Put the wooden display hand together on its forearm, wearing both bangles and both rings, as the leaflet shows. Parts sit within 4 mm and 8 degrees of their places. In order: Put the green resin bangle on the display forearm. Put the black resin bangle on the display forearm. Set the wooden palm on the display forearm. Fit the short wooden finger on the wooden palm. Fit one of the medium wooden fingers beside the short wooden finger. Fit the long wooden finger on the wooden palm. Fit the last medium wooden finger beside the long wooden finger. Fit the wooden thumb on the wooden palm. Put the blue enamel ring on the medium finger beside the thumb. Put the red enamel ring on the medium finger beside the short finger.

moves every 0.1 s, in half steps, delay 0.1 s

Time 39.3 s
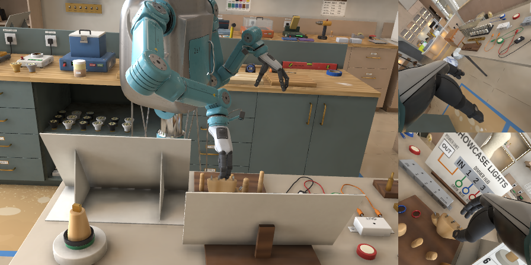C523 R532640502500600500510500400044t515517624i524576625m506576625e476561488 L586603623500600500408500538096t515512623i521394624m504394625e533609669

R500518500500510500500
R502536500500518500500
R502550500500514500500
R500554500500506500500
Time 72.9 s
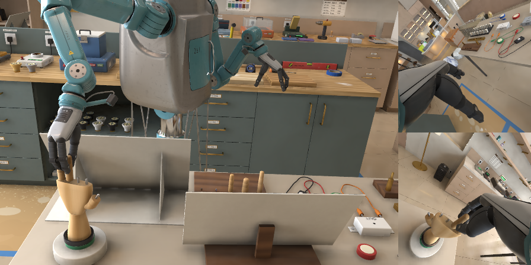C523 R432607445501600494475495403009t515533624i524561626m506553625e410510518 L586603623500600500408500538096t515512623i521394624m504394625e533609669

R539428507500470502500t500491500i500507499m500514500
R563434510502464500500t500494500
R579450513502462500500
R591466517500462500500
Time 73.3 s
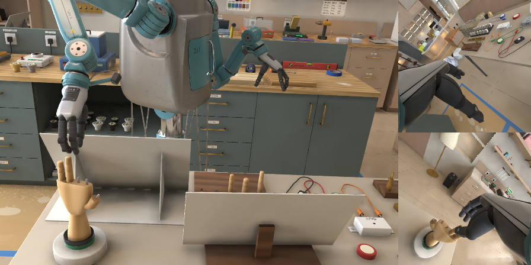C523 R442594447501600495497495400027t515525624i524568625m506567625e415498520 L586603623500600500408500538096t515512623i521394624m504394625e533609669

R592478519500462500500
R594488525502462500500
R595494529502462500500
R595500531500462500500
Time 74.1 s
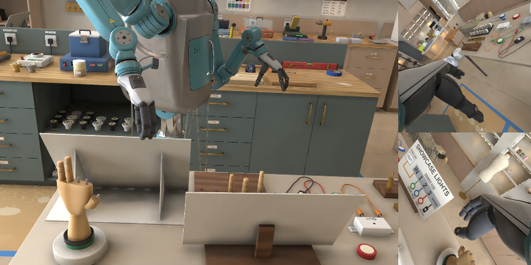C523 R479590458501600496547496412028t515525624i524569625m506568625e422496514 L586603623500600500408500538096t515512623i521394624m504394625e533609669

R587516545500462500500
R585518546500462500500
R583520548500464500500
R583522550502464500500
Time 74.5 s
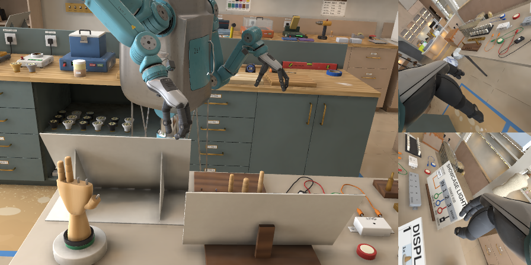C523 R499594468501600497572497430028t515525624i524569625m506568625e429502504 L586603623500600500408500538096t515512623i521394624m504394625e533609669

R583522550502462500500
R580524552500462500500
R578528554500462500500
R576528553500462500500
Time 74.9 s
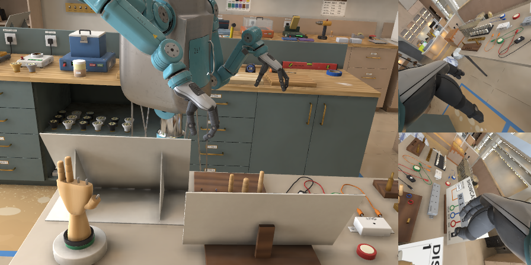C523 R517599480501600498588498452028t515525624i524569625m506568625e437510495 L586603623500600500408500538096t515512623i521394624m504394625e533609669

R576530553502462500500
R576532555502462500500
R574534557500462500500
R572536555500464500500
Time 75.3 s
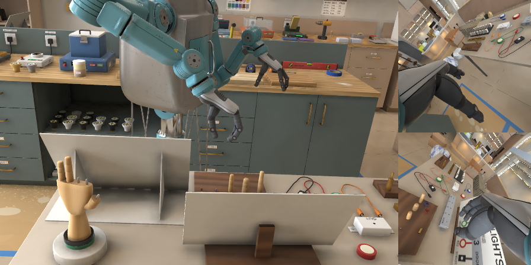C523 R532606491501600499598499478028t515525624i524569625m506568625e445528487 L586603623500600500408500538096t515512623i521394624m504394625e533609669

R570540555500464500500
R570542555500462500500
R570546557500460500500
R568550558500460500500
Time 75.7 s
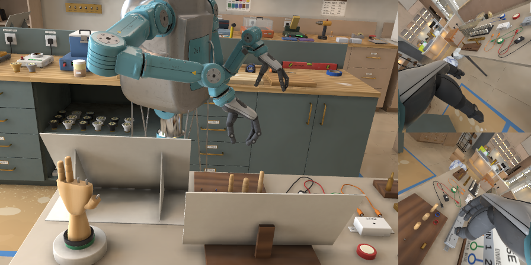C523 R547614503501600500600499505028t515525624i524569625m506568625e454560489 L586603623500600500408500538096t515512623i521394624m504394625e533609669

R564554556500462500500
R558560551500462500500
R553568547500464500500
R546576540500476500500
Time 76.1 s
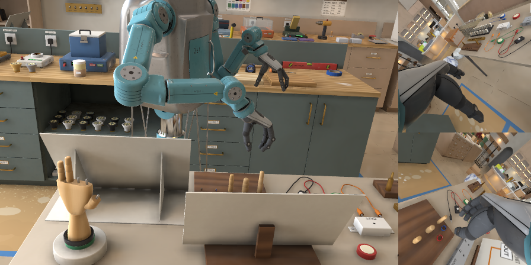C523 R559624513500600500596500529028t515525624i524569625m506568625e465573493 L586603623500600500408500538096t515512623i521394624m504394625e533609669

R537578531
R522568519
R509550509
R502526502
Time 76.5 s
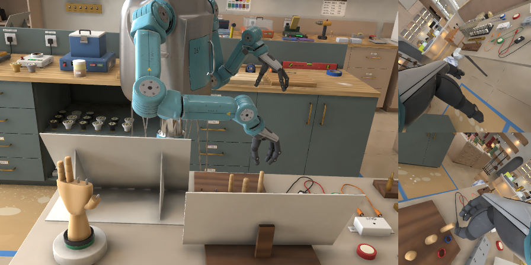C523 R567641520499600500592500539028t515525624i524569625m506568625e475583500 L586603623500600500408500538096t515512623i521394624m504394625e533609669

R500508500500498500500
hold
hold
hold
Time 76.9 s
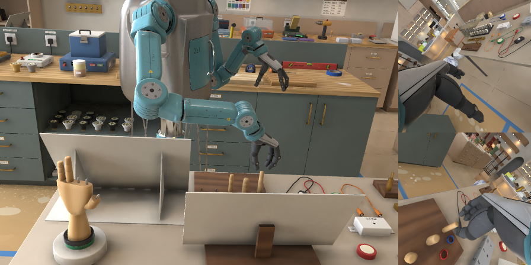C523 R567643520499600500592500540028t515525624i524569625m506568625e476583500 L586603623500600500408500538096t515512623i521394624m504394625e533609669

R502514500t501502500
R504530500t501507499i499498500m500498500
R502544502t500502500i499500500m501500500
R502550502t500505499i499497500m500498500
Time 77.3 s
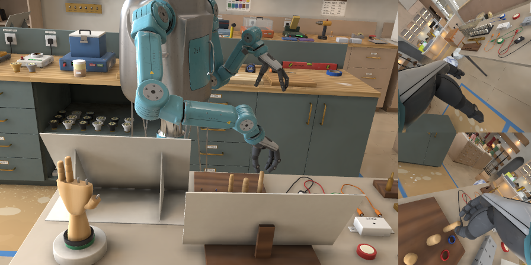C523 R567648520499600500592500540023t515529624i523568625m506567625e477585502 L586603623500600500408500538096t515512623i521394624m504394625e533609669

R500550500498500498500t500497500i500499500m500501500
R500544500
R500536500
R500528500
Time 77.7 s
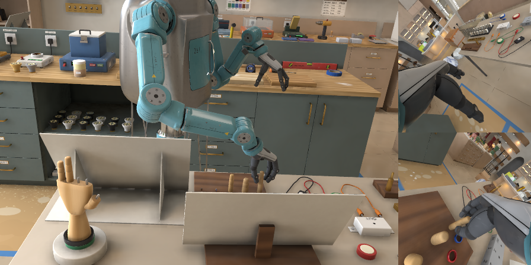C523 R567658520500600500592500540025t515527624i523567625m506568625e478589505 L586603623500600500408500538096t515512623i521394624m504394625e533609669

R500516500i500501500
hold
R500500500
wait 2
Rt500503500i500496500m500496500
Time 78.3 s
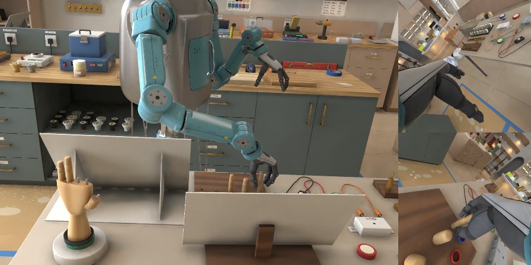C523 R567660520500600500592500540026t515526624i523567625m506568625e478589506 L586603623500600500408500538096t515512623i521394624m504394625e533609669

hold
Rt500503500i500496500m500496500
Rt500503500i500496500m500496500
Ri500496500m500496500
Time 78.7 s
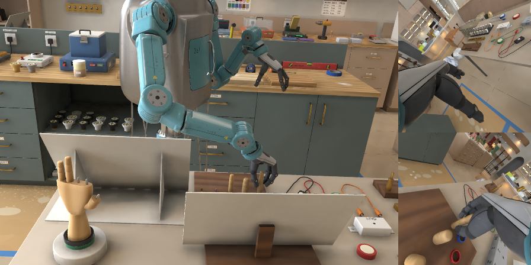C523 R567660520500600500592500540019t515529624i523563625m506563625e478589506 L586603623500600500408500538096t515512623i521394624m504394625e533609669

Rt500503500i500496500m500496500
Ri500495500m500496500
Rt500503500i500495500m500496500
Rt500498500i501500500m500496500
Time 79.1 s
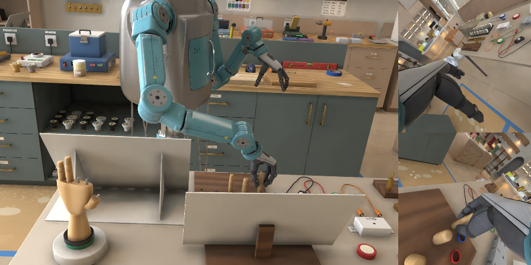C523 R567660520500600500592500540011t515532624i524558626m506558625e478589506 L586603623500600500408500538096t515512623i521394624m504394625e533609669

Rm500496500
Rt500499500i500501500m500495500
Rt500502500i499498500m500500499
Rt500507499i499496499m500500499
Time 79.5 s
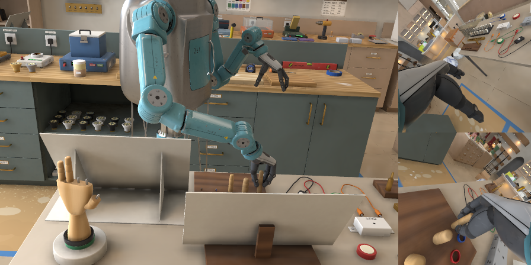C523 R567660520500600500592500540011t515530624i524559626m506553625e478589506 L586603623500600500408500538096t515512623i521394624m504394625e533609669

Ri499495499m500500499
R500490500500502500500
R500470500500504500500t501506498i499495498m500498499
R497448496500512500500t502507498i499494498m500497499
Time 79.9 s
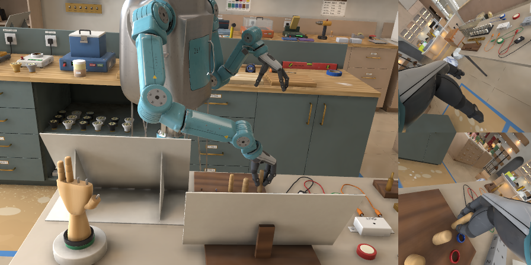C523 R567657520500600500592500539008t515532624i524557626m506554624e477588505 L586603623500600500408500538096t515512623i521394624m504394625e533609669

R493428493500526500500t502508498
R486416486500536500500t502509498i499494498
R476414479502538500500t502510497i498493497m500497499
R467420470502538500500t502511497i498492497
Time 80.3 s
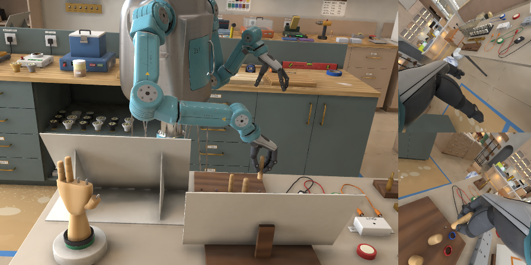C523 R564641517501600500598500517007t515533624i524557626m506553624e470584501 L586603623500600500408500538096t515512623i521394624m504394625e533609669

R462426465500538502500
R456432461500538502500
R451438456500538500500m499497498
R447444451500538500500
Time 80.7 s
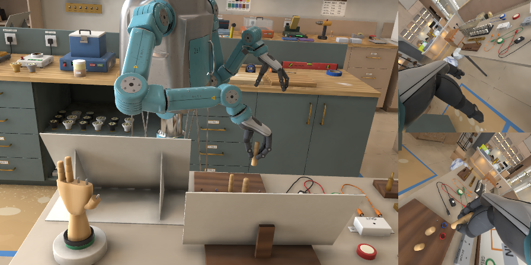C523 R555626509500600500599500490007t515533624i524557626m506553624e460577496 L586603623500600500408500538096t515512623i521394624m504394625e533609669

R444448449500538500500
R442452447500540500500
R438456446502540502500
R445466453502534502500
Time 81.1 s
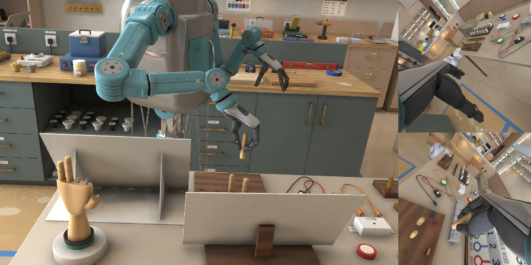C523 R543616498500600500592500462006t515533624i524558626m506552623e448564492 L586603623500600500408500538096t515512623i521394624m504394625e533609669

R460476465500524502500e472432485
R471484474500518500500e486434486
R476486479500516500500e492428485
R480486483500512500500e481506510
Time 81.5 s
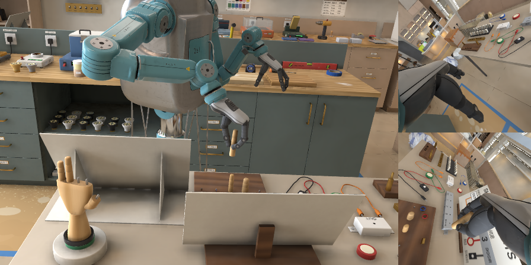C523 R536612492500600500585500448006t515533624i524558626m506552623e444549488 L586603623500600500408500538096t515512623i521394624m504394625e533609669

R467482472500518500500e457570537
R443478455500530502500e444574548
R430472445498538502500e446546544
R428472445498540502500e453534541
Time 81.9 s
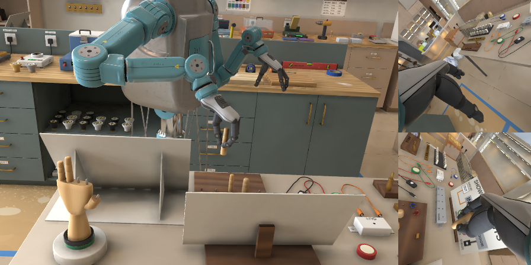C523 R526607484500600500574500433006t515534624i524558626m506552623e434562497 L586603623500600500408500538096t515512623i521394624m504394625e533609669

R428476447500540502500t502511497i498491497m500499500e459530539
R428476447500538502500e465526536
R428478447500538502500e470522533
R426480449500538502500e474518531
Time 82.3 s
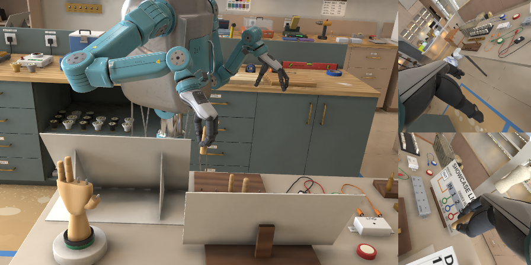C523 R511602473500600500553500415006t515534624i524558626m506553624e426567505 L586603623500600500408500538096t515512623i521394624m504394625e533609669

R425482451498540500500e476516529
R425484451498540500500
R423486453500538502500
R421486454500538502500
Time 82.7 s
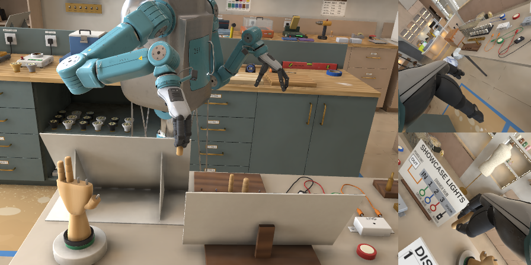C523 R495598462500600500527500404006t515534624i524558626m506553624e422571511 L586603623500600500408500538096t515512623i521394624m504394625e533609668

R421488456500538502500
R418490458500538502500
R418492460500538502500e486502518
R416496464498540500500e486500518
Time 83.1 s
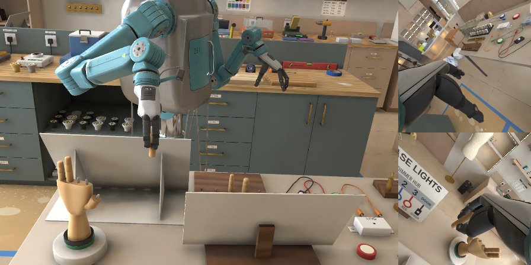C523 R477596453500600501499501400006t515534624i524558626m506553624e419572515 L586603623500600500408500538096t515512623i521394624m504394625e533609669

R415498466498540500500
R413500469500538502500
R413502471500538502500
R413506473500538502500
